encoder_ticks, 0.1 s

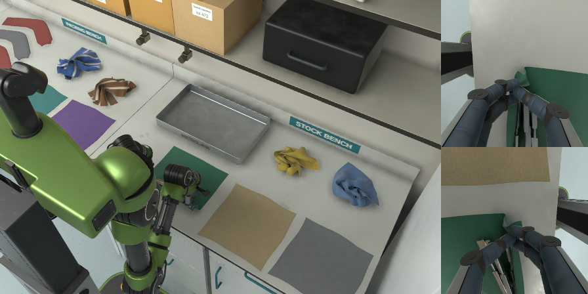R joints -15 -15 131 -8 -83 -166, 386 -150 55, -9 1 -100, -100 0 9, 0, tips 0 -7 145, 12 2 147, -12 3 147. L joints -31 -10 127 -17 -87 -153, 384 69 55, -9 0 -100, 100 0 -9, 0, tips 0 6 144, 12 -2 146, -12 3 145. Torso joints 696. Base. Camera -282 -729 1437, 53 35 -77, 54 -84 -1
1875,1880,3542,1954,1107,155,0,0,-7,145,12,2,147,-12,3,147,1696,1938,3490,1854,1062,308,0,0,6,144,12,-2,146,-12,3,145,696,0,0,2048

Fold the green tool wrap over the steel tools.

1890,1933,3516,1967,1051,136,0,0,18,130,12,-18,135,-12,-18,135,1721,1982,3469,1875,1022,285,0,0,-17,130,12,17,135,-12,20,135,696,0,0,2048
